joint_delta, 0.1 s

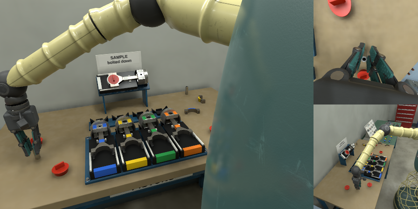R joints 106 -12 51 64 -54 -62 -103, 796 280 60, 0 0 -100, 27 96 0, 17. Torso joints 680. Base. Camera 61 226 473, 77 -49 -41, -55 -83 -4

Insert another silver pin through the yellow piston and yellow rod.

R519524510534493499508492 B500500500
